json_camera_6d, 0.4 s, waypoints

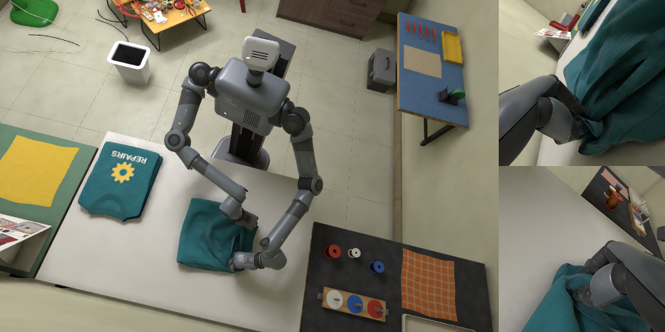R -13 262 1309, -19 35 92, 93 38 5, 1, tips 15 37 124, 24 54 125, 6 54 126, -13 48 121. L -58 433 1227, -35 56 75, 94 26 24, 0, tips 11 -39 123, 24 -48 124, 6 -55 128, -13 -48 121. Base. Camera 1324, 13 -38 -92
{"right": {"position": [-0.013, 0.262, 1.309], "rotation": [0.327, -0.857, 0.399, 0.925, 0.376, 0.049], "gripper": 0.001, "thumb": [0.015, 0.037, 0.124], "index": [0.024, 0.054, 0.125], "middle": [0.006, 0.054, 0.126], "ring": [-0.013, 0.048, 0.121]}, "left": {"position": [-0.058, 0.433, 1.227], "rotation": [0.066, -0.788, 0.613, 0.935, 0.263, 0.237], "gripper": 0.000, "thumb": [0.011, -0.039, 0.123], "index": [0.024, -0.048, 0.124], "middle": [0.006, -0.055, 0.128], "ring": [-0.013, -0.048, 0.121]}, "base": [0.000, 0.000, 0.000]}

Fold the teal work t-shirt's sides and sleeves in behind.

{"right": {"position": [0.019, 0.273, 1.314], "rotation": [0.327, -0.857, 0.398, 0.925, 0.377, 0.052], "gripper": 0.000, "thumb": [0.023, 0.080, 0.099], "index": [0.022, 0.029, 0.112], "middle": [0.006, 0.038, 0.118], "ring": [-0.013, 0.048, 0.121]}, "left": {"position": [-0.024, 0.445, 1.233], "rotation": [0.069, -0.792, 0.607, 0.937, 0.261, 0.234], "gripper": 0.000, "thumb": [0.023, -0.078, 0.100], "index": [0.022, -0.026, 0.112], "middle": [0.006, -0.035, 0.117], "ring": [-0.013, -0.048, 0.121]}, "base": [0.000, 0.000, 0.000]}
